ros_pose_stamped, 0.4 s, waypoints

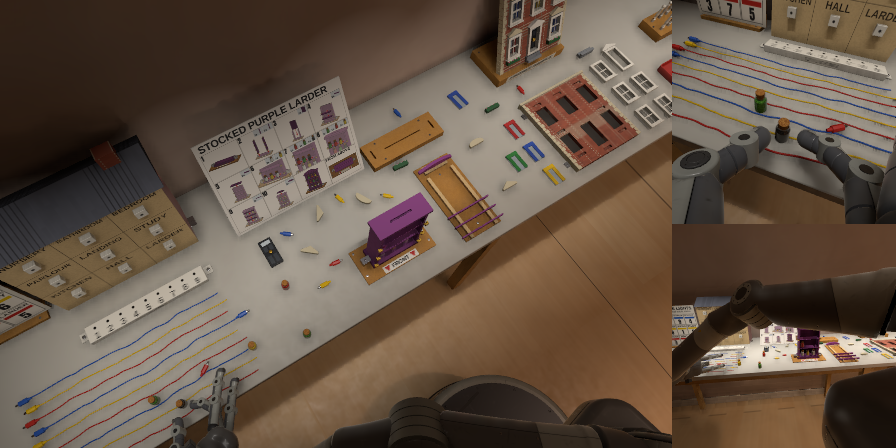R 719 573 59, 88 6 -47, 9 -99 5, 28, tips 0 -27 176, 30 122 159, 0 25 178, -30 123 159. Base. Camera 464 342 1300, 28 -26 -92, -68 -74 0
pose: {position: {x: 0.7189, y: 0.5728, z: 0.0593}, orientation: {x: -0.856, y: -0.054, z: -0.515, w: 0.001}}
gripper: {position: 0.0281}
thumb: {thumb_x: 0.0000, thumb_y: -0.0265, thumb_z: 0.1756}
index: {index_x: 0.0303, index_y: 0.1220, index_z: 0.1594}
middle: {middle_x: 0.0000, middle_y: 0.0249, middle_z: 0.1777}
ring: {ring_x: -0.0303, ring_y: 0.1228, ring_z: 0.1587}
base: {forward: 0.0000, left: 0.0000, turn_left: 0.000}

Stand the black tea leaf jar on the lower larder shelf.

pose: {position: {x: 0.7476, y: 0.5752, z: 0.0411}, orientation: {x: -0.854, y: -0.056, z: -0.517, w: 0.007}}
gripper: {position: 0.0283}
thumb: {thumb_x: 0.0000, thumb_y: -0.0263, thumb_z: 0.1755}
index: {index_x: 0.0303, index_y: 0.1256, index_z: 0.1567}
middle: {middle_x: 0.0000, middle_y: 0.0250, middle_z: 0.1777}
ring: {ring_x: -0.0303, ring_y: 0.1253, ring_z: 0.1563}
base: {forward: -0.0003, left: 0.0000, turn_left: -0.001}
